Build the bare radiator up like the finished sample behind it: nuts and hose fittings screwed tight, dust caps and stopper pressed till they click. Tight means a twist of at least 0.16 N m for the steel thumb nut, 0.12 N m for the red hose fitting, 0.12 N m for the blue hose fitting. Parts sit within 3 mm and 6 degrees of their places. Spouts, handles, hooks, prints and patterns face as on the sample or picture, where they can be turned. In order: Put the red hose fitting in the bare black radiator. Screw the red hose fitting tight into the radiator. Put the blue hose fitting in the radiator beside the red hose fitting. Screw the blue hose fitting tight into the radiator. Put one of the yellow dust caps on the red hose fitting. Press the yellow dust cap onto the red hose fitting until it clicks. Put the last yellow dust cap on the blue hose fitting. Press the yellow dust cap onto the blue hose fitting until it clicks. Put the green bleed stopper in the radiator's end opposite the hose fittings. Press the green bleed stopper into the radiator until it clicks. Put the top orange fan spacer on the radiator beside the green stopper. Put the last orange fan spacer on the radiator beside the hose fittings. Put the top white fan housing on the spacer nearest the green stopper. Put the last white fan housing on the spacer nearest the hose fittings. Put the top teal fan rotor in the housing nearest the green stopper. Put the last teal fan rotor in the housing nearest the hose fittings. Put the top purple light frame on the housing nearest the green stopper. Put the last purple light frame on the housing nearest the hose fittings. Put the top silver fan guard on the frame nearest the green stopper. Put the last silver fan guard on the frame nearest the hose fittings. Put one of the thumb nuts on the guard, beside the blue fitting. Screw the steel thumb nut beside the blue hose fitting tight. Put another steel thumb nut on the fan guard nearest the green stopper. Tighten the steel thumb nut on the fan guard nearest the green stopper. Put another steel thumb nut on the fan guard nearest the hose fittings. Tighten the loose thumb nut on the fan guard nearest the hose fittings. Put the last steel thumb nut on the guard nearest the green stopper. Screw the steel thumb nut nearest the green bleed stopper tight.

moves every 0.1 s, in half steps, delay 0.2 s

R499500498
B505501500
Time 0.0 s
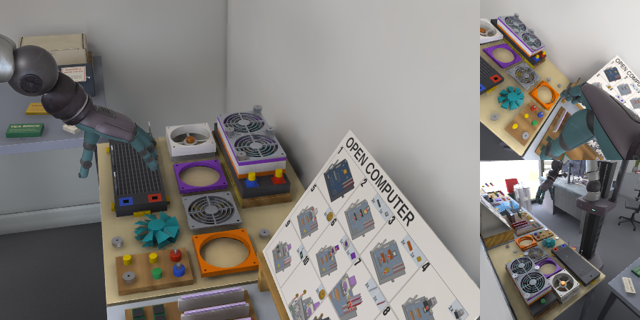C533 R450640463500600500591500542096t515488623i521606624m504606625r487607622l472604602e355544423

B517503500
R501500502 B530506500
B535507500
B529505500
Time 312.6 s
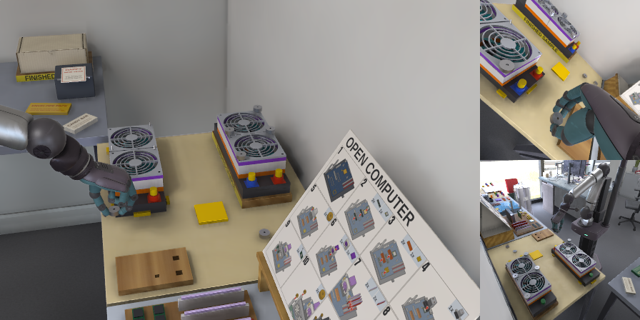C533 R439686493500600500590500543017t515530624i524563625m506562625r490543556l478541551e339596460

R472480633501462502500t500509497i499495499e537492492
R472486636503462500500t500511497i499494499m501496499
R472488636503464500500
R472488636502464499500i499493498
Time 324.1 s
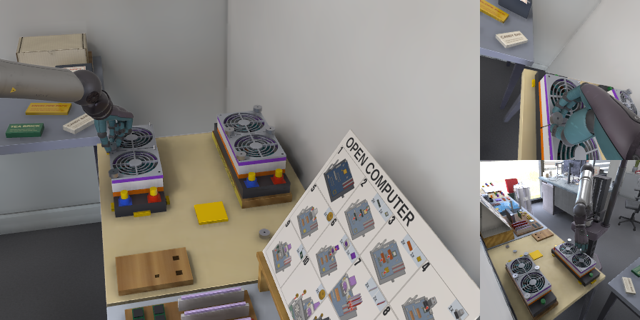C533 R426686555499600499537502593017t515529624i524562626m506562625r490542557l478541551e375596463

R496498498499580498500e464498526
R497496500499582498500
R497496500499590498500
R497496500500602497500
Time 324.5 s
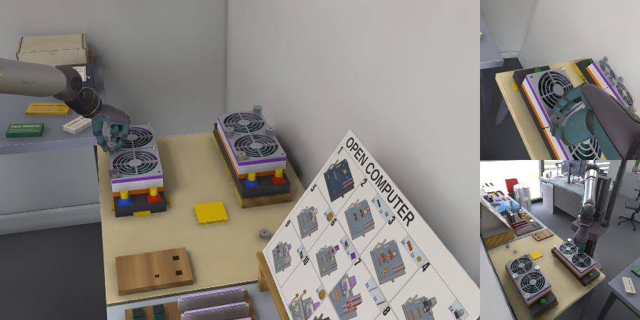C533 R426686555498600500574502567017t515530624i524562626m506562625r490542556l478542551e368595466

R497496500499616496500
R497496500498628497500
R499496498498636497500
R499496498498640497500
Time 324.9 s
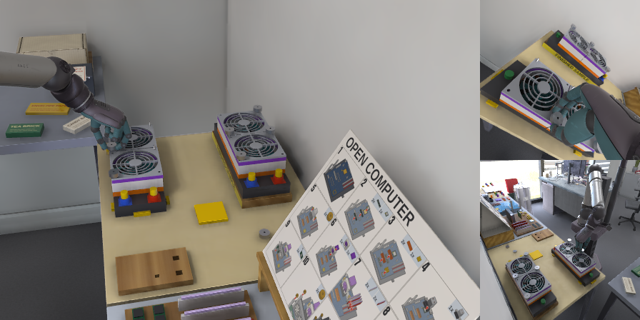C533 R426686555498600501599502515017t515530624i524562626m506562625r490542556l478542551e366596473

R497496500498642497500
R497496500497642500500
R497496500497642500500
R497498500497642500500
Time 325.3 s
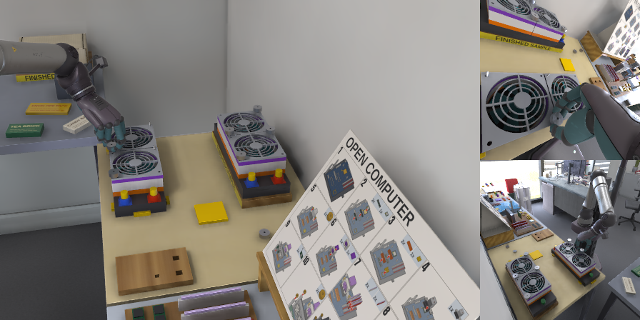C533 R426686555499600502586502449017t515529624i524561626m506561625r490542556l478542551e371601489

R497496500497634500500
R499496498498616501500
R499496498498588501500
R499496498498554501500
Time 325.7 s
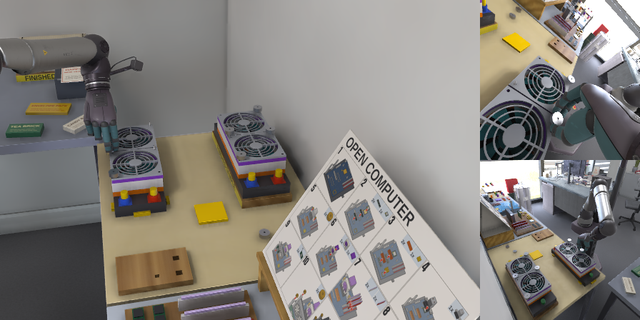C533 R426686555501600501515501401017t515529624i524561626m506562625r490542556l478542551e377611505

hold
hold
hold
hold
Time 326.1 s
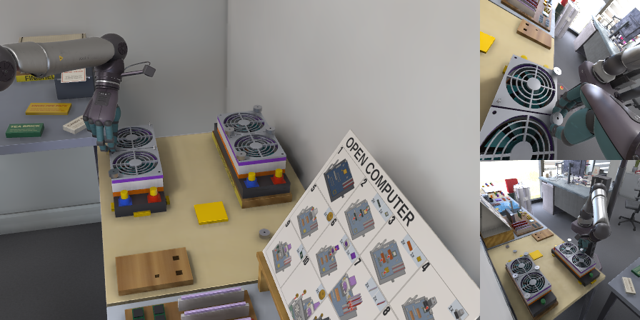C533 R426686555501600500485501401017t515529624i524561626m506562625r490542556l478542551e381616510

hold
hold
R499496498
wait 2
Rt502508498i499495499m500497499r500501500
R500496497502496499500t500502500i500499500m500499500r500501500
R500496497502480499500t500498500i500501500m500501500r500499500
R500496497500456500500t500496500i500503500m500503500r500499500
R499498498500422500500t500494499i500508499m500507499r500499501l500500501
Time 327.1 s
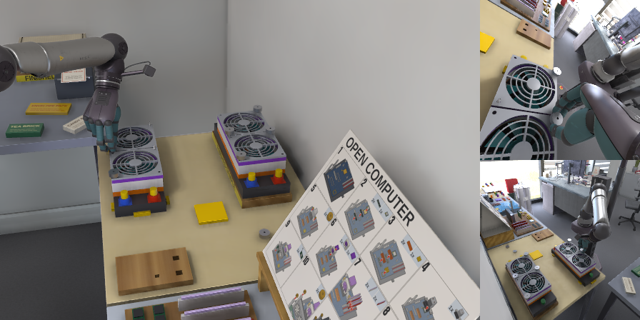C533 R426686555501600500485501401019t515528625i524562626m506562626r490543556l478542551e381616510

R499500498500390500500t500492499i500510499m500510499r500499504l500499504
R498498497500368500500t500496500m500507500r500499503l500499503
R498496497500360500500i500503500r500499506l501498505
R498496497500356500500l500499503
